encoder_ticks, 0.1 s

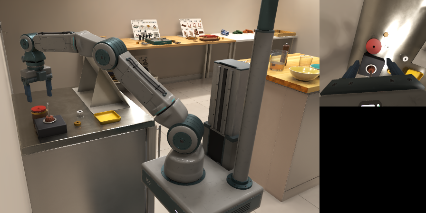R joints 51 43 -7 53 4 84 12, 438 -516 132, 1 -1 -100, -93 -37 0, 80. Torso joints 446. Base. Camera 613 666 552, -51 -77 -38, -84 54 3
2625,2535,1972,2647,2099,3005,2190,80,446,0,0,2048

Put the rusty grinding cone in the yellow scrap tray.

2609,2451,1990,2761,2082,2974,2112,47,446,0,0,2048
